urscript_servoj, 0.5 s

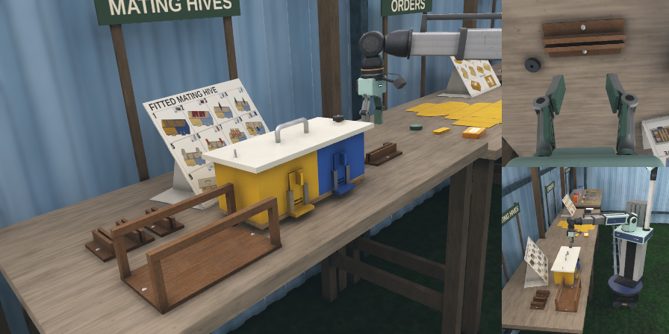R joints 35 95 100 100 0 -95 28, 594 -372 111, 1 1 -100, 88 47 1, 54. Torso joints 644. Camera 1206 748 408, -19 -93 -31, -97 23 -10
servoj([0.6029, 1.6544, 0.100, 0.100, 0.0078, -1.6522, 0.4840])
rq_move(113)
set_torso([0.644])

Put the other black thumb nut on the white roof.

servoj([0.7168, 1.5931, 0.087, 0.087, 0.0037, -1.5908, -0.4011])
